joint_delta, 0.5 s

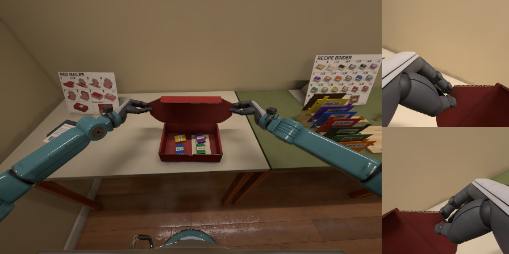R joints 45 55 -56 102 18 -14 124, 588 -178 186, 35 88 -31, 93 -37 0, 0, tips 14 41 123, 22 52 124, 1 53 124. L joints 37 49 -41 98 57 -16 77, 595 182 186, 31 -90 -31, -95 -32 0, 0, tips 14 -40 124, 21 -51 126, 2 -53 124. Torso joints 332. Base. Head 0 48. Camera 139 0 566, 67 0 -74, 0 -100 0

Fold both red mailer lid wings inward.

R293374692656258218577500t506533481i498478487m503488494 L281276748672052266689501t506464480i496526485m503511494 B500500500 E499500
